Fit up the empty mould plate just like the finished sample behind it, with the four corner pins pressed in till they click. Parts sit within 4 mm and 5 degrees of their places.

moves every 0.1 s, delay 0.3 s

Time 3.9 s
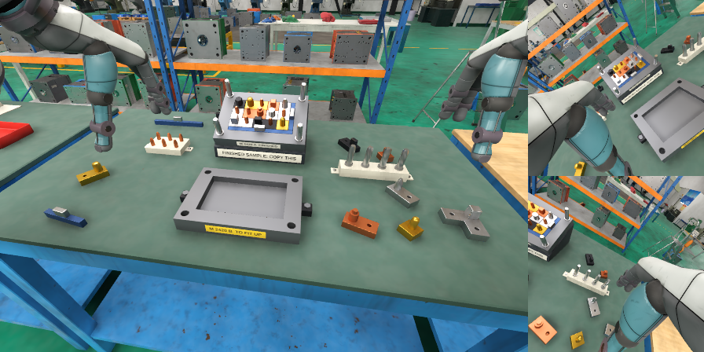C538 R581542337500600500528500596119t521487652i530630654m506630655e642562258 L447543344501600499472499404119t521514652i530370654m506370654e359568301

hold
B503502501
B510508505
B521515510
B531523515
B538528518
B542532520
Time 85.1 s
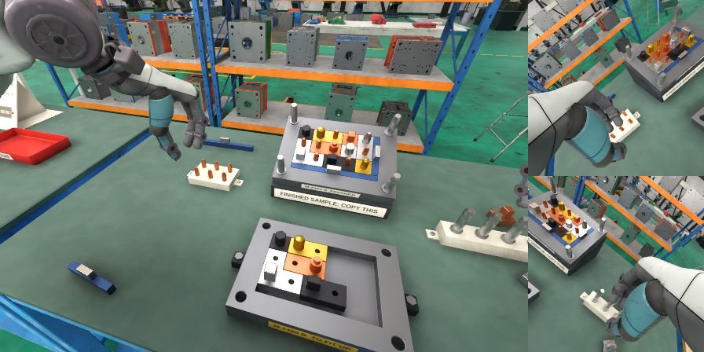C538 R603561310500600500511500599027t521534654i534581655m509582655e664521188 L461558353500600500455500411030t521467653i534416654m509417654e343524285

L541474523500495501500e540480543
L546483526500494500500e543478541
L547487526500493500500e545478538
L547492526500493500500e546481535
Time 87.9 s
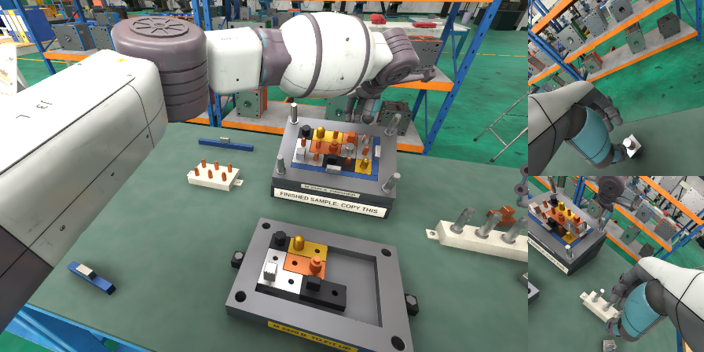C538 R603561310500600500511500599027t521534654i534581655m509582655e664521188 L570584414499600499506499400033t521469653i534415654m509415655e466521339

hold
L500505498500499500500
L501510497t500499500m500502500
L502514498t500496500i500504500m500505500
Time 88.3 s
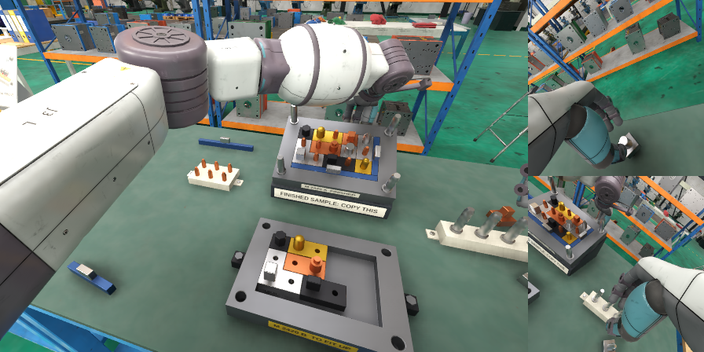C538 R603561310500600500511500599027t521534654i534581655m509582655e664521188 L570587414500600500506500400033t521469653i534415654m509415655e465523340

L501514500m500505500e502504500
L500513500t500496500m500505500
L500509500t500497500i500504500m500505500
Lt500497500i500504500m500505500
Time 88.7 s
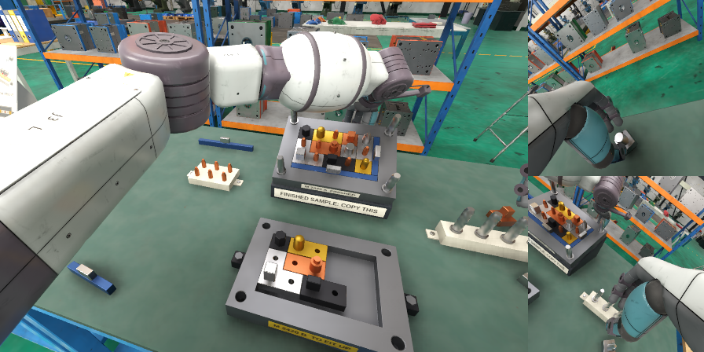C538 R603561310500600500511500599027t521534654i534581655m509582655e664521188 L571591413500600499507499400028t521467653i534417654m509418655e466525340

L500501500t500497500m500505500
Lt500497500i500504500m500505500
Lt500496500i500504500m500505500
Lt500502500i500504500m500505500
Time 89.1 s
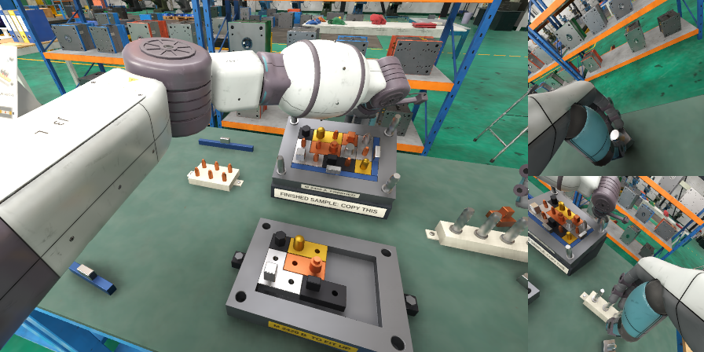C538 R603561310500600500511500599027t521534654i534581655m509582655e664521188 L571595413500600499507499400019t521463653i534422654m509424655e466527340

Li500504500m500501499
Li500504500m500500499
Li500504500
Li500505500
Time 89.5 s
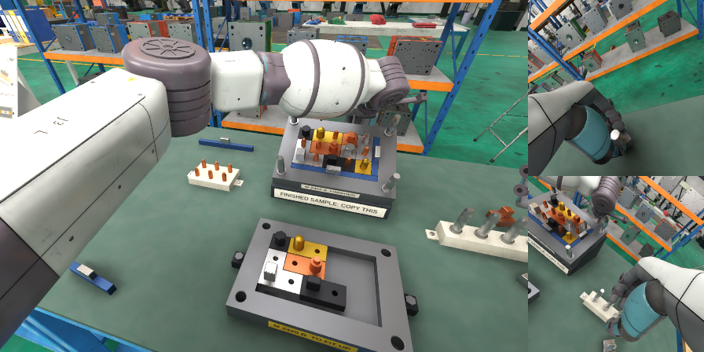C538 R603561310500600500511500599027t521534654i534581655m509582655e664521188 L571595413500600500507500400014t521463653i534426654m509429655e466527340

Lt500496500i499501500m500501500
Lt501491498i499502498m499504498
hold
Lt501492498i499503498
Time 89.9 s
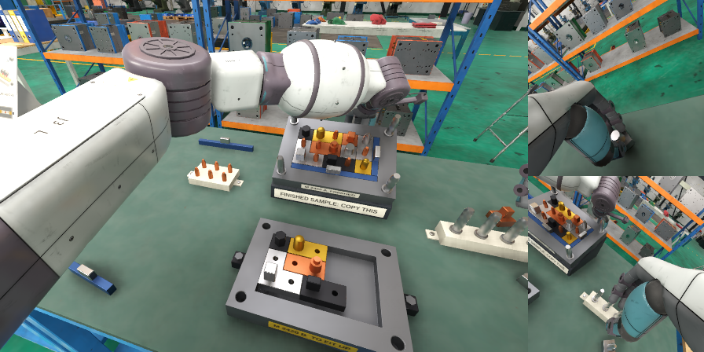C538 R603561310500600500511500599027t521534654i534581655m509582655e664521188 L571595413500600500507500400014t521464653i534430655m509429654e466527340

Lt501492498i499505499m500504499
Lt501490498i499506499
hold
Lt500489497i499507498m500505498
hold
L500499500
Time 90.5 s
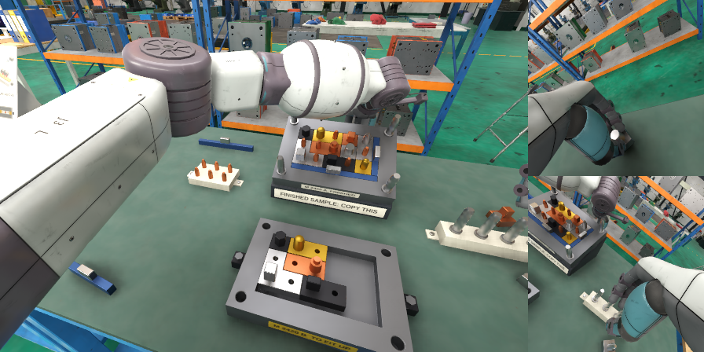C538 R603561310500600500511500599027t521534654i534581655m509582655e664521188 L571595413500600500507500400011t522461653i534430654m509430654e466527340

L500493500
L500485500
L500475500t501488497i498506498m499506498
L500467499t501486496i498507497e499483498
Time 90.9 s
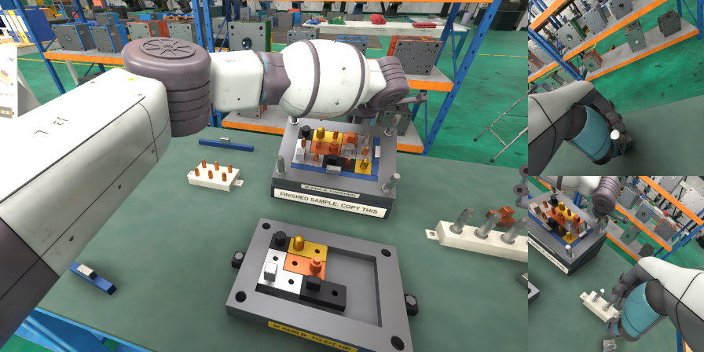C538 R603561310500600500511500599027t521534654i534581655m509582655e664521188 L571595413500600500507500400010t521461653i534431654m509430654e466527340

L500461499t502485496i498508497m499507497e502479498
L500458500t502484496e501480497
L500458500m500507496e501479496
L500458500t502484495e502479496
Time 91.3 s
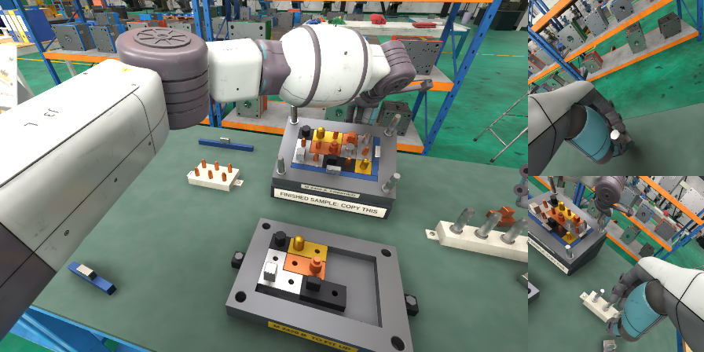C538 R603561310500600500511500599027t521534654i534581655m509582655e664521188 L571586413500600499507499400010t521461653i534430654m509431654e466522340

L500458499e503479495
L500458499
L501458500
L500463500
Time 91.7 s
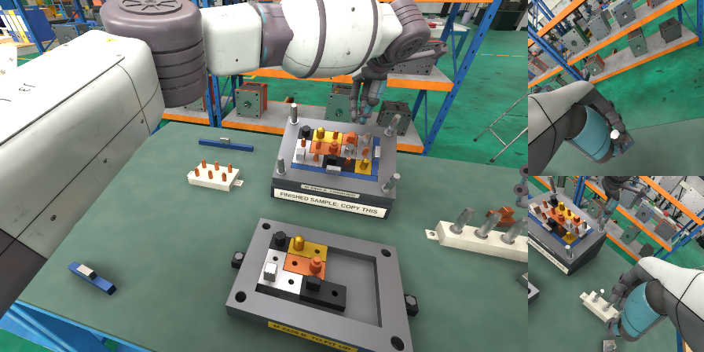C538 R603561310500600500511500599027t521534654i534581655m509582655e664521188 L571568413500600500507500400009t521460653i534430654m509431654e466514338

L500470500
L500478500e504489496
L500488500e502491497
hold
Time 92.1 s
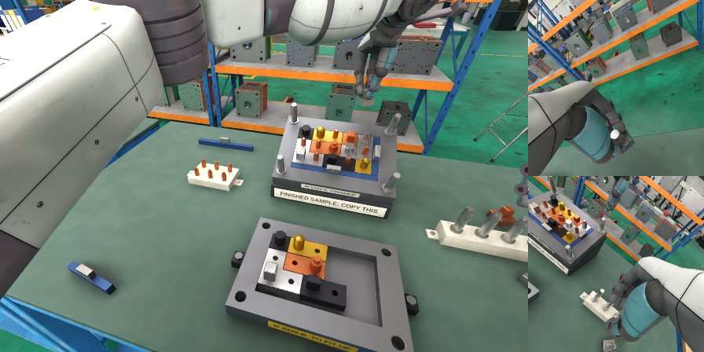C538 R603561310500600500511500599027t521534654i534581655m509582655e664521188 L571550413500600499507499400009t521460653i534430654m509430654e468506336

L500500500
hold
L500499500 B499500500
B491500500
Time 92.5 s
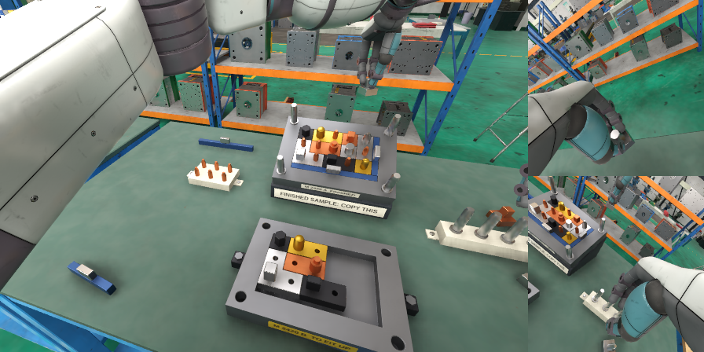C538 R603561310500600500511500599027t521534654i534581655m509582655e664521188 L571545413500600499507499400009t521460653i534430654m509430654e469503335

B477500500
B462500500
B450500500
B444500500
B445500500
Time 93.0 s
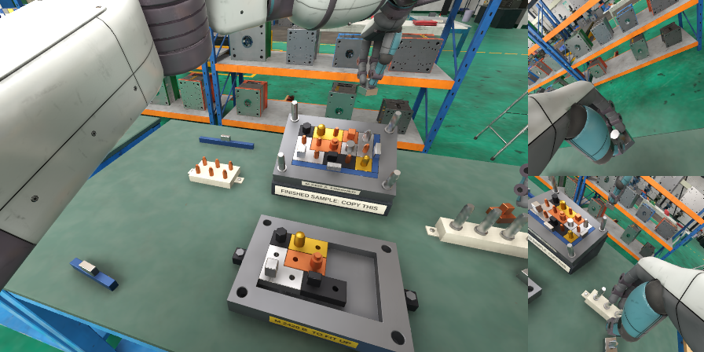C538 R603562309500600499511501599027t521534654i534581655m509582655e664521186 L571546413500600499508499400009t521460653i534430654m509430654e468502333

B451500500
B462500500
B476500500
hold
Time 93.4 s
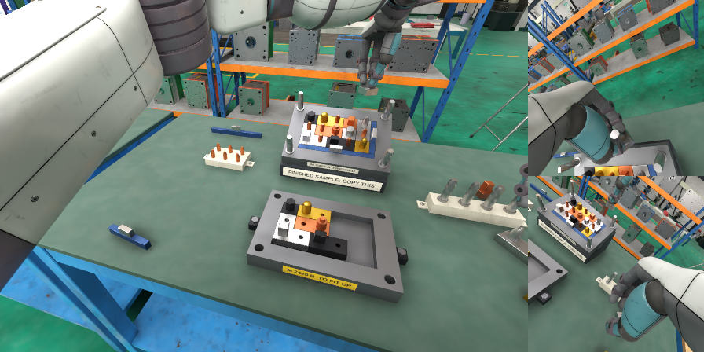C538 R603561310500600500511500599027t521534654i534581655m509582655e665521189 L571544413500600500508500400009t521460653i534430654m509430654e469503336

hold
hold
hold
hold
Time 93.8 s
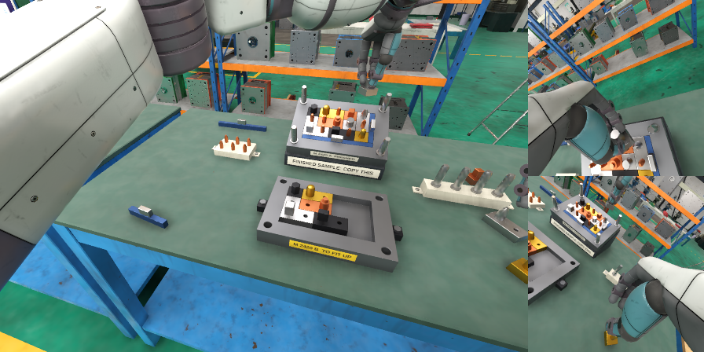C538 R603561310500600500511500599027t521534654i534581655m509582655e665522189 L571544413500600500508500400009t521460653i534430654m509430654e469503336

hold
hold
hold
hold
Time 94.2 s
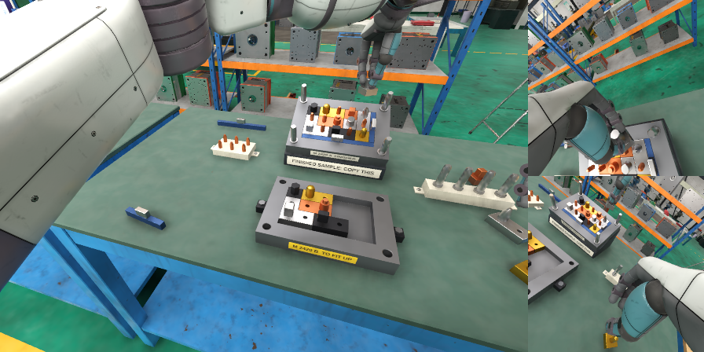C538 R603561310500600499511501599027t521534654i534581655m509582655e664521187 L571545413500600499508499400009t521460653i534430654m509430654e469503335

hold
L498491494500501500500
L495485487500503500500
L490486475500506499500
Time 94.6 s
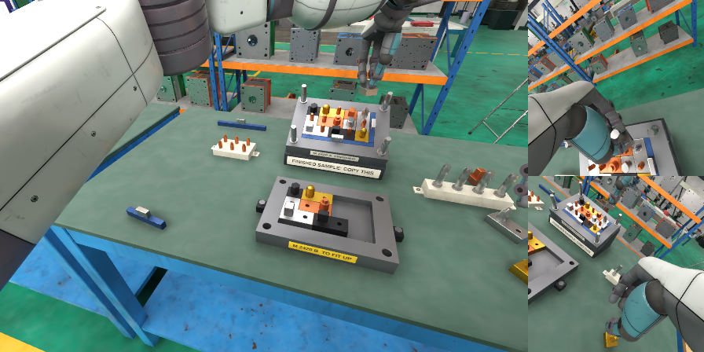C538 R603561310500600500511500599027t521534654i534581655m509582655e664521187 L571545413500600499508499400009t521460653i534430654m509430654e469503335

L486492463500510499500e459493504
L482496456500512499500e453493503
L482498453499512499500e455497502
L482499452498512499500e459499501
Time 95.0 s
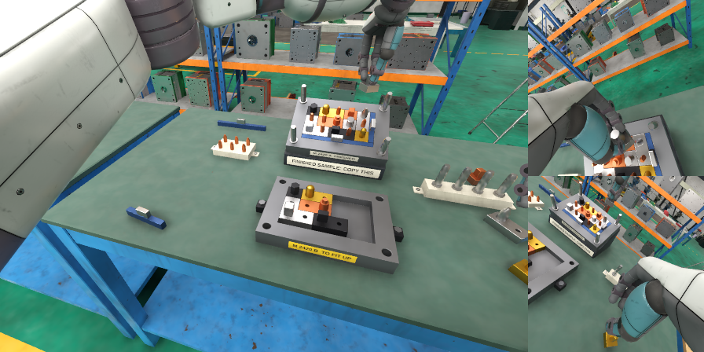C538 R603561310500600500511500599027t521534654i534581655m509582655e664521188 L569541407500600500503500400009t521460653i534430654m509430654e462501335

L483499452498512499500e462498499
L482500452498512499500e463500498
L482502452498512499500e465503498
L482507453498512499500e467506498
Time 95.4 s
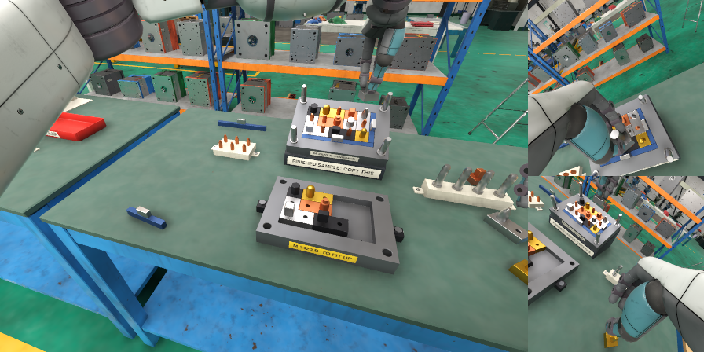C538 R603561310500600500511500599027t521534654i534581655m509582655e664521188 L562540388502600500485501401009t521460653i534430654m509430654e443499336

L483512454498512500500e469508498
L484521457497511500500e473512499
L486527461498510500500e477515500
L488535468498509500500e480519501
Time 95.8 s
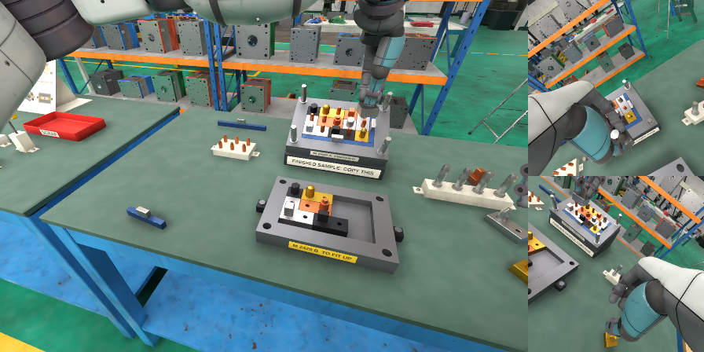C538 R603561310500600500511500599027t521534654i534581655m509582655e664521188 L554541367504600499468501405009t521460653i534430654m509430654e427500335

L490541473498507500500e484522502
L493545480498505500500e488523503
L495546485499504500500e493522503
L497543491499503500500e495520503
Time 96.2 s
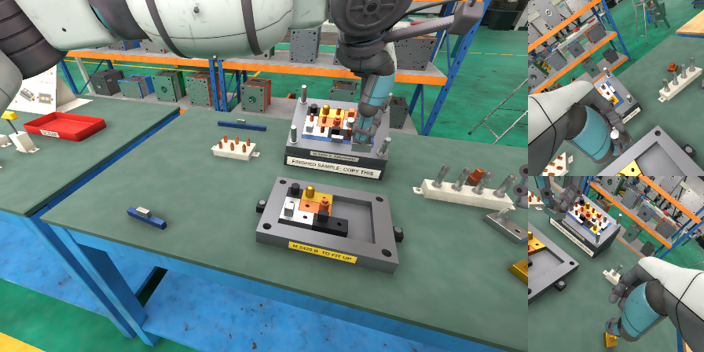C538 R603561310500600500511500599027t521534654i534581655m509582655e664521188 L548553351504600498454499411009t521460653i534430654m509430654e417506335

L498538495e496520503
L499531498e498518503
L499525498e499513502
L500515499
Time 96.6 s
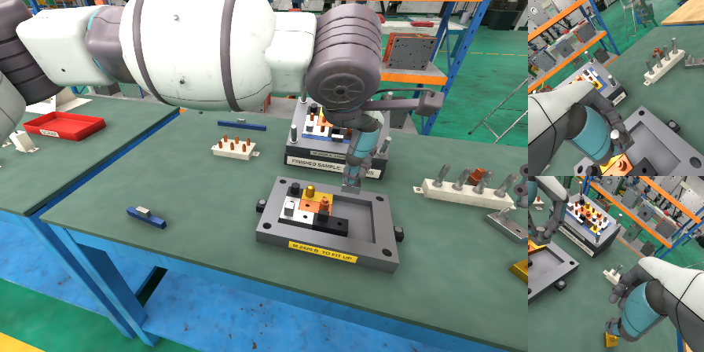C538 R603561310500600500511500599027t521534654i534581655m509582655e664521188 L545572344503600496448498414009t521460653i534430654m509430654e413515336

hold
hold
hold
hold
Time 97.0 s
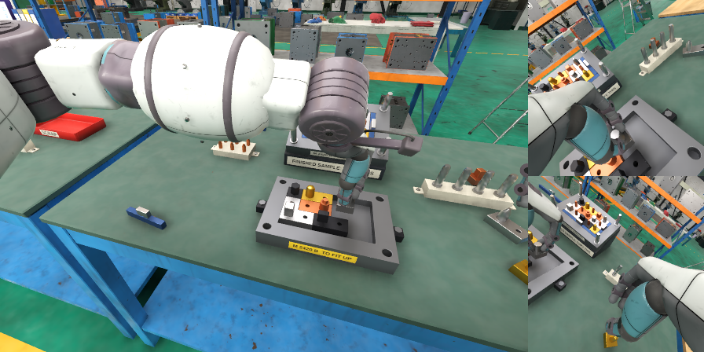C538 R603561310500600500511500599027t521534654i534581655m509582655e664521188 L545583343504600496448498414009t521460653i534430654m509430654e413521337

hold
L499501499501499501500
L499502499501498502500
L500503499501497503500
L500504499501497504500
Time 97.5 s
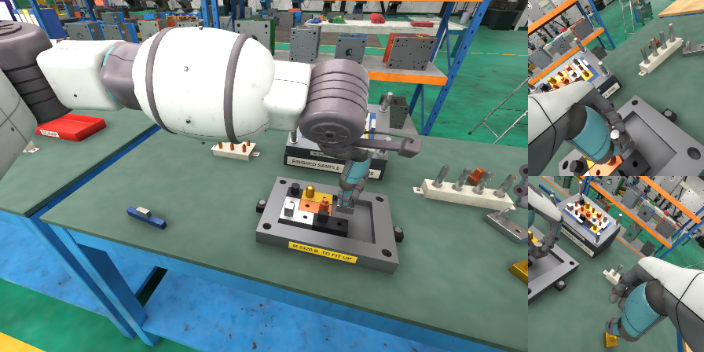C538 R603561310500600500511500599027t521534654i534581655m509582655e664521188 L545584343503600496448498414009t521460653i534430654m509430654e413522337

L500506499
L500508500501499501500
L500510500
L500510500
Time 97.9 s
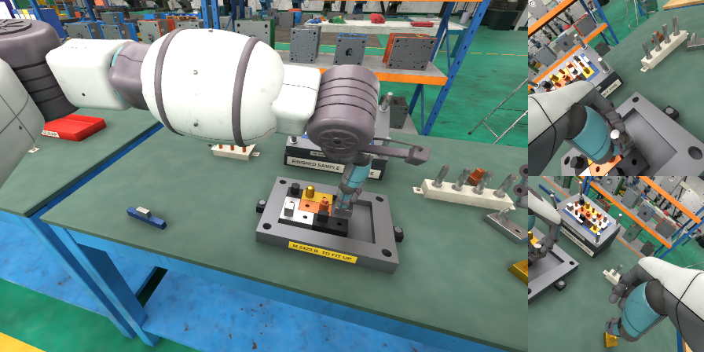C538 R603561310500600500511500599027t521534654i534581655m509582655e664521188 L545586343499600497452497412009t521460653i534430654m509430654e416521338

L498505499
L496501498
L496499498
L496500499
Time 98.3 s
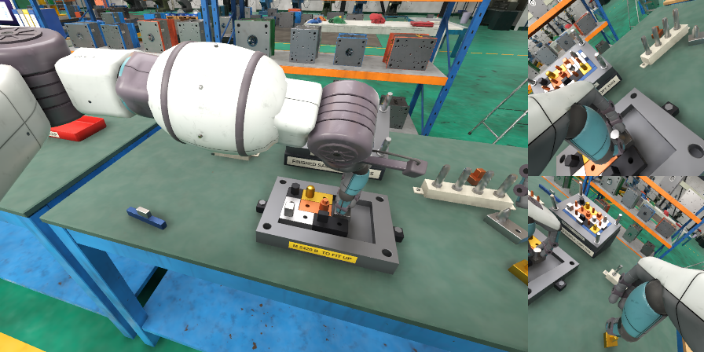C538 R603561310500600500511500599027t521534654i534581655m509582655e664521188 L545590343499600498452498412009t521460653i534430654m509430654e417523339

L498501499
L500502500e500498500
Le500497500
hold
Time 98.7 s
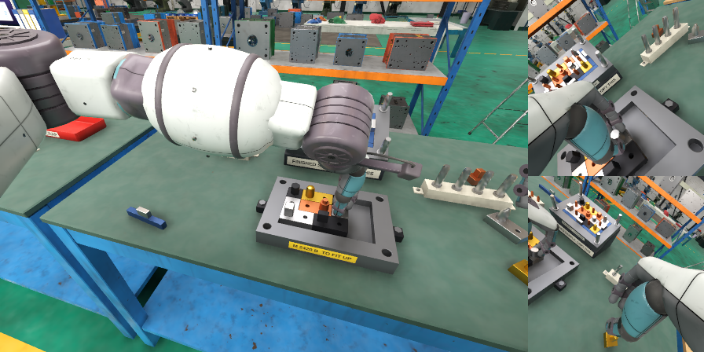C538 R603561310500600500511500599027t521534654i534581655m509582655e664521188 L543590342499600498452498412009t521460653i534430654m509430654e416524338

hold
hold
R503492505500502500500t500499500i500501500m500501500 Lt501488497i498506498m499506498
R507485512500505500500t500498500i500503500m500503500e500499514 Lt500496499i499502499m500502499
R515487525500511500500e500500525 Lt500501500i500499500m500499500
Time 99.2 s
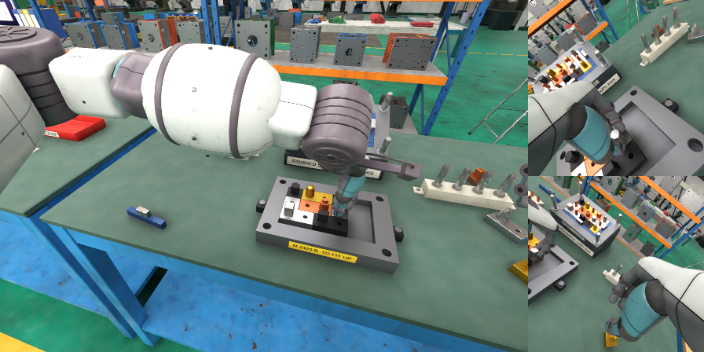C538 R603561310500600500511500599027t521534654i534581655m509582655e664521188 L543590342499600498452498412009t521460653i534430654m509430654e416523338

R522495536500516500500 L500500500
R526498544500519500500 Lt500501500i500499500m500499500
R528499546500520499500 Li500499500m500499500
R528500546500521499500 L500499500t500502500i500497500m500497500
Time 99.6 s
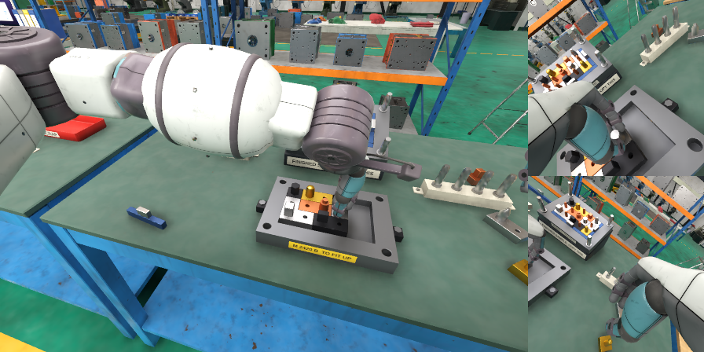C538 R607557315500600500519500598031t521533654i534583655m509584655e664521194 L543590342499600498452498412011t521461653i534429654m509430654e416523339

R528500546501521499500e491488542 L500496500t500506500i500491500m500490500
R528501547501521498500e489486542 L499488500t500507500i500490500m500489500
R528501546501520498500e487488543 L497480500t500504500i500493500m500492500
R527505546500520499500e485491545 L484475500t501500500
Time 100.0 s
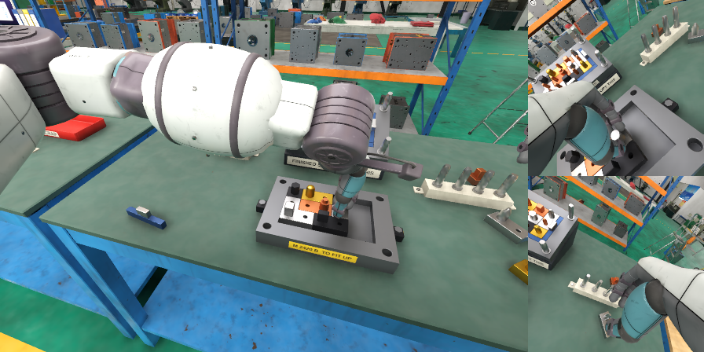C538 R619556334499600499547502588032t521532654i534584655m509585655e662517210 L543590342499600498452498412015t521463653i534427655m509428654e416523338

R528509545501520498500e484494544 L470473500t501497500
R526515544501520498500e483499543 L457480501
R524520541501519498500e482502542 L449491501500499500500t500498500
R522530537500516498500e483509539 L447497502
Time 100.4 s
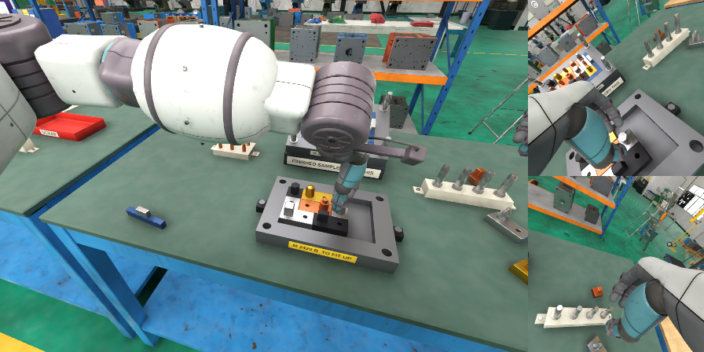C538 R630557354498600499571502570032t521532654i534584655m509585655e657512229 L540583342499600498452498412030t521469653i534418655m509418654e412519337

R520537532501514498500e484511535 L447499502
R515543522501510498500e489516526 L447501501499499500500
R509542514501507499500e493516517 L447500500
R505534507 L448499500500499500500
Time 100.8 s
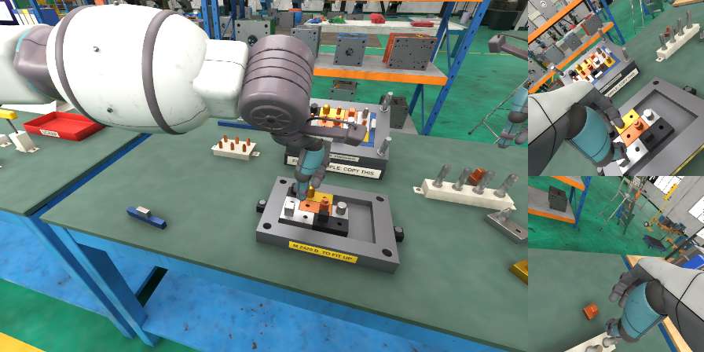C538 R641566372499600499587502549032t521532654i534584655m509585655e650514247 L520577343499600499453499412027t522466653i534418655m509418654e391518328

R502525502 L447500500
R500514500 L447500501500499500500e453509456
L447500501
R500500500 L447500501
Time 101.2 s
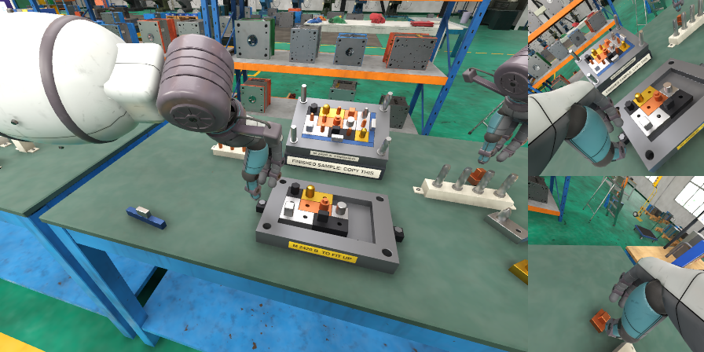C538 R645583379499600499592501538032t521532654i534584655m509585655e646520256 L497577343500600499454499411027t521466653i534418655m509418654e368522314

L447500501500499501500
L447500501
L448501501500499500500
L448503501500499500500
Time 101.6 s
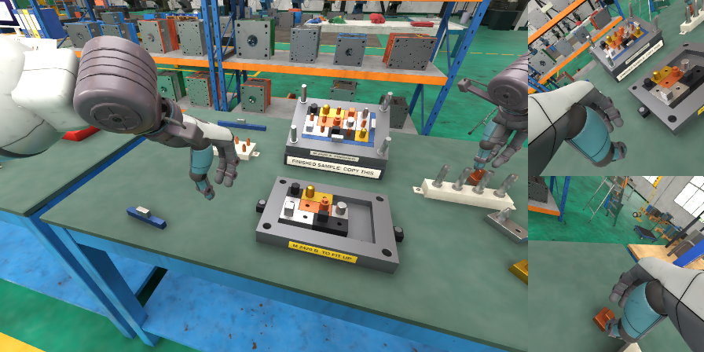C538 R646587380499600500592501538032t521532654i534584655m509585655e646522256 L474577344500600499455499411027t521466653i534418655m509418654e348528294

L448507502
L453514502500499500500
L461520501
Re499500500 L475522500e493509475
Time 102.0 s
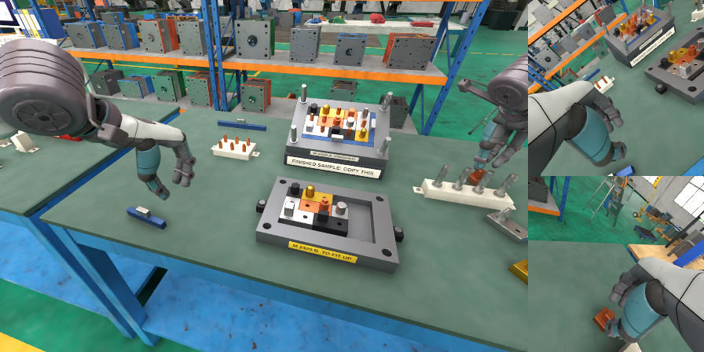C538 R646587380499600500592501538032t521532654i534584655m509585655e646522256 L451577344500600500456500410027t521466653i534418655m509418654e334534271

L489519501
L497511501
hold
hold
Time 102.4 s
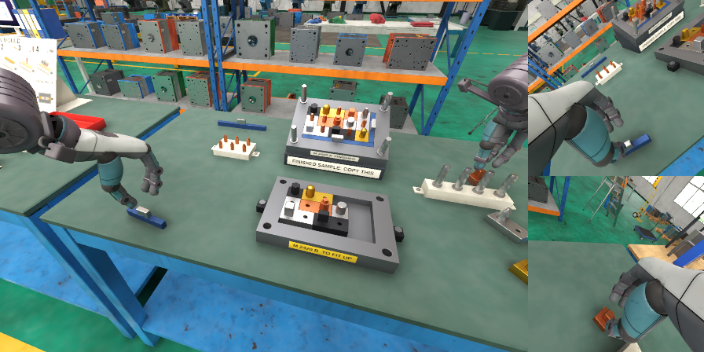C538 R646586380500600500592501538032t521532654i534584655m509585655e646521256 L434585345500600499457500410027t521466653i534418655m509418654e328538254

hold
R501505500500501499500
R502510501
R501514501
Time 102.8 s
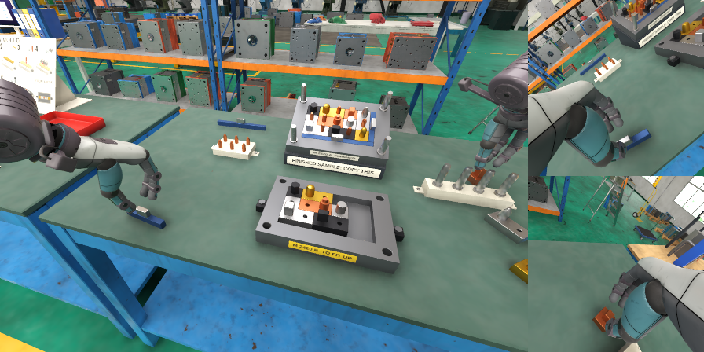C538 R646586379499600500592501538032t521532654i534584655m509585655e646521256 L433587345500600500457500410027t521466653i534418655m509418654e328538253

R500514500t501504500i500498500m500497500
R500512500t501507500i500494500m500494500
R500507500
R500503500t500506500i500494500m500494500
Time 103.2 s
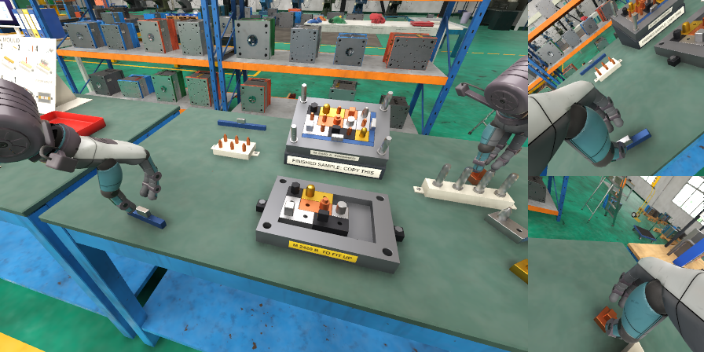C538 R646590380500600500593500538032t521532654i534584655m509585655e646523256 L433587345500600500457500410027t521466653i534418655m509418654e328538253

Rt500505500i500494500m500494500
Rt500500499i500494500m500494500
R500501500i500494499m500494499
Ri500499499m500494499
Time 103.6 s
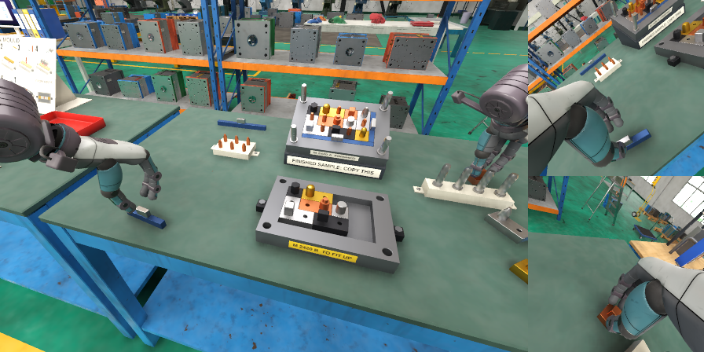C538 R646593380500600500593500538019t522539654i534578655m509579655e646524257 L433587345500600500457500410027t521466653i534418655m509418654e328538253

Rt500504499i499498499m500498499
Rt500510498i499498499m499498498
Rt501512497i499496499m499498498
Rt501512497i499495499m499496498
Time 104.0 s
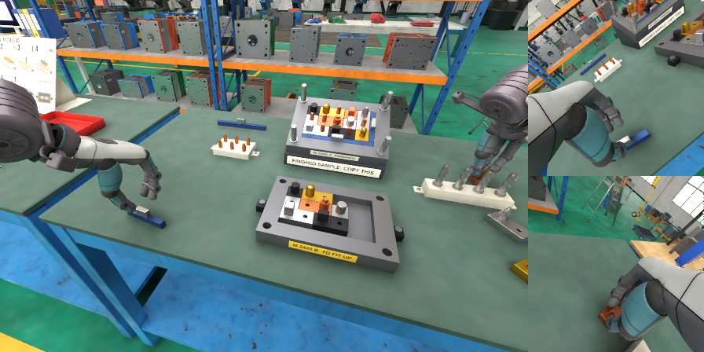C538 R646594380500600500593500538013t522539653i534572654m509572655e646525257 L433587345500600500457500410027t521466653i534418655m509418654e328538253

Rm500494498
hold
Rt500509498
hold
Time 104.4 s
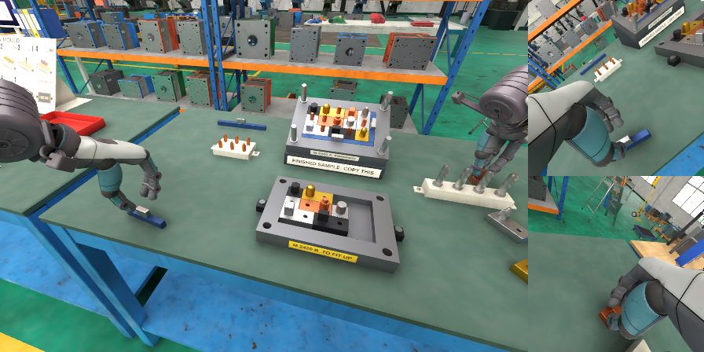C538 R646594380500600500593500538009t522542652i533571654m509573654e646525257 L433587345500600500457500410027t521466653i534418655m509418654e328538253

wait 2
R500498500
R500490500e499492500
R500480500t500510497i500495498m499493497
R498466499t500512496
R493458496t500514496i499494498m499492497
R482456494499502500500t500515495m500491496e496479500
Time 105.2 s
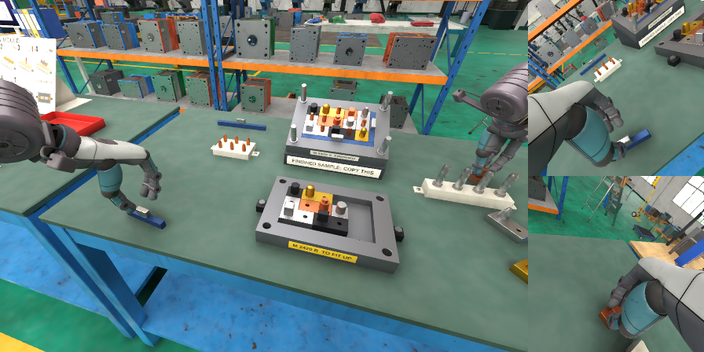C538 R646591380500600500593500538009t522543653i533571654m509573655e646524256 L433587345500600499457500410027t521466653i534418655m509418654e328539253

R470463491498503500500e493479505
R459473490497503500500m500490496e492483506
R455482488497504500500e491488509
R452488487497504501500e490489511 L500500500
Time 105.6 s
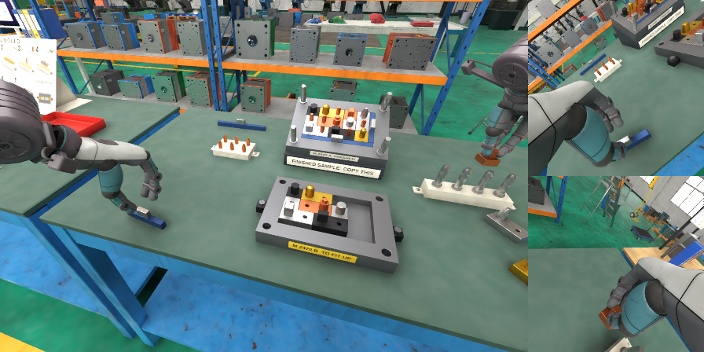C538 R641575378500600499593500536007t522544653i533569654m509573655e645517256 L433588345500600500457500410027t521466653i534418655m509418654e328539253

R450493486496504501500e488491514
R450496486496504501500e487494516
R449499487496504500500e486494516
R450500486497504500500e485494517
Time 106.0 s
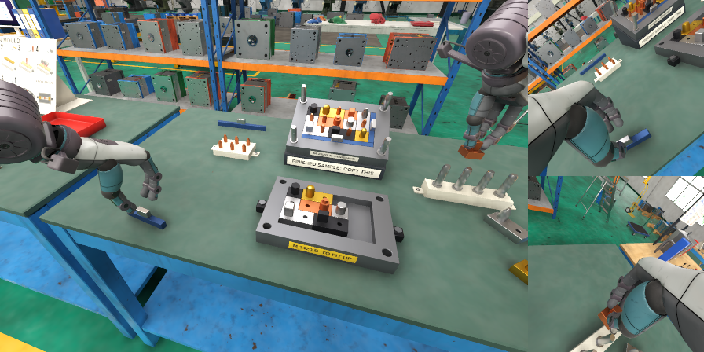C538 R622568372500600496595501531007t522544653i533569654m509573655e642512258 L433588345500600499457500410027t521466653i534418655m509418654e328539253

R449500486497504501500e482486517
R450500486496505501500e478480518
R450499486496505501500e475476518
R449500486496504501500e474476517
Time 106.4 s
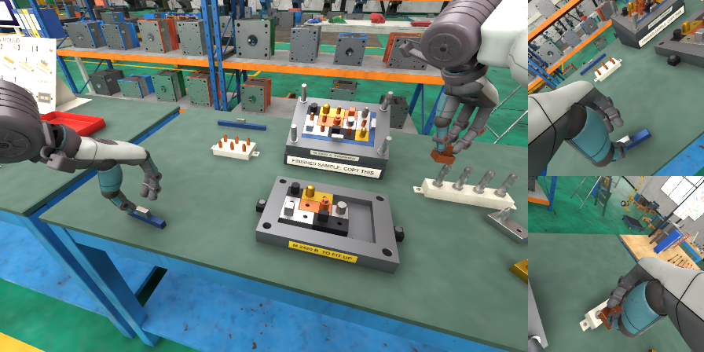C538 R600567366499600493597502525007t522544653i533569654m509573655e637508264 L433588345500600499457500410027t521466653i534418655m509418654e328538253

R449500487497504501500e474482518
R450502486497504501500t499513496m499490495e470479518
R451504486496504501500e470482518
R451507486496504501500e472493520
